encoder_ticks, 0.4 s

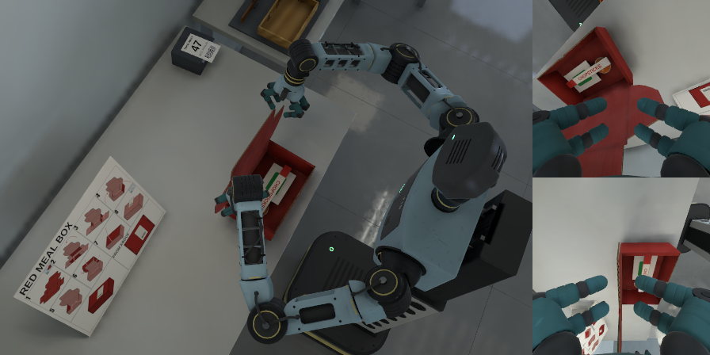R joints 66 41 -57 92 82 -95 -133, 521 -161 234, 2 26 -97, -100 4 -1, 29, tips 19 -22 109, 19 23 109, -19 23 109, -19 -23 109. L joints 61 43 -55 107 74 -96 -69, 485 139 232, 11 -20 -97, 57 81 -10, 32, tips 19 25 110, 19 -23 109, -19 -23 109, -19 24 110. Torso joints 741. Base. Camera 327 604 1594, 9 -38 -92, -87 -47 11
2799,2518,1394,3094,2981,972,535,29,19,-22,109,19,23,109,-19,23,109,-19,-23,109,2737,2533,1426,3264,2892,958,1258,32,19,25,110,19,-23,109,-19,-23,109,-19,24,110,741,0,0,2048

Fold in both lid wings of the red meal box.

2799,2518,1394,3094,2981,972,535,29,19,-22,108,19,23,109,-19,23,109,-19,-23,109,2788,2513,1426,3138,2960,948,761,31,19,24,109,19,-24,109,-19,-24,110,-19,24,109,741,0,0,2048
